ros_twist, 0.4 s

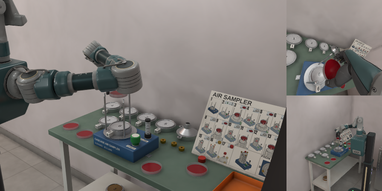R 461 -233 271, 0 0 -100, 82 -57 0, 79, tips 16 1 124, 21 93 125, 4 96 125, -12 92 121, -27 91 109. Base. Camera -645 -1106 772, 78 52 -35, 55 -83 -1

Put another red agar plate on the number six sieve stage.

twist: {linear: {x: 0.003, y: 0.000, z: -0.190}, angular: {x: 0.00, y: 0.00, z: 0.00}}
gripper: {position: 0.064}
thumb: {thumb_x: 0.000, thumb_y: -0.004, thumb_z: 0.000}
index: {index_x: 0.000, index_y: 0.002, index_z: 0.001}
middle: {middle_x: -0.002, middle_y: -0.001, middle_z: 0.000}
ring: {ring_x: 0.000, ring_y: 0.000, ring_z: 0.000}
little: {little_x: 0.000, little_y: 0.000, little_z: 0.000}
cmd_vel: {linear: {x: 0.000, y: 0.000}, angular: {z: 0.000}}
